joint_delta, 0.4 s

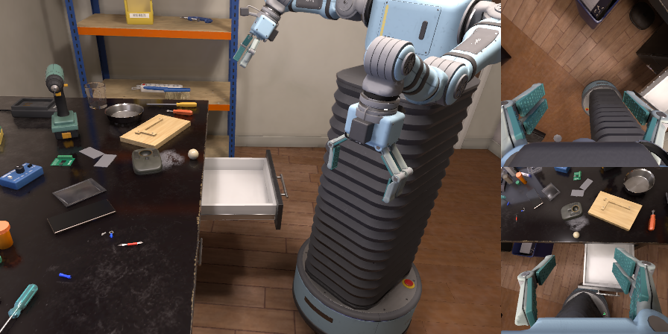R joints 9 86 142 64 -89 -92, 349 -377 1047, 50 -19 -85, -56 -82 -15, 95. L joints 69 0 46 0 -115 0, 552 212 983, 0 0 -100, 0 -100 0, 120. Torso joints 352. Camera 1112 505 1355, -59 -63 -51, -75 66 5

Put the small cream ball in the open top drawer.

R494147371204422235482 L501500495500503500500
